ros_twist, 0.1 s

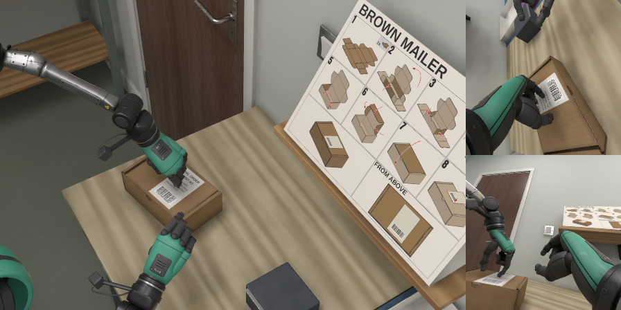R 476 -194 953, 80 53 -28, 41 -15 90, 11, tips 15 28 124, 15 66 126, 7 43 74, -10 40 66, -22 39 59. L 567 -35 892, 21 24 -95, -18 96 20, 25, tips 15 -19 125, 14 -73 125, 6 -44 75, -10 -40 66, -21 -39 59. Base. Camera 33 -893 2083, 44 51 -74, 75 -66 -1

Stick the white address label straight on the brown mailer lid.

right_twist: {linear: {x: 0.000, y: 0.000, z: 0.000}, angular: {x: 0.00, y: 0.00, z: 0.00}}
right_gripper: {position: 0.012}
right_thumb: {thumb_x: 0.000, thumb_y: 0.000, thumb_z: 0.000}
right_index: {index_x: 0.000, index_y: 0.000, index_z: 0.000}
right_middle: {middle_x: 0.000, middle_y: 0.000, middle_z: 0.000}
right_ring: {ring_x: 0.000, ring_y: 0.000, ring_z: 0.000}
right_little: {little_x: 0.000, little_y: 0.000, little_z: 0.000}
left_twist: {linear: {x: 0.000, y: 0.000, z: 0.000}, angular: {x: 0.00, y: 0.00, z: 0.00}}
left_gripper: {position: 0.026}
left_thumb: {thumb_x: 0.000, thumb_y: 0.000, thumb_z: 0.000}
left_index: {index_x: 0.000, index_y: 0.000, index_z: 0.000}
left_middle: {middle_x: 0.000, middle_y: 0.000, middle_z: 0.000}
left_ring: {ring_x: 0.000, ring_y: 0.000, ring_z: 0.000}
left_little: {little_x: 0.000, little_y: 0.000, little_z: 0.000}
cmd_vel: {linear: {x: 0.000, y: 0.000}, angular: {z: 0.00}}
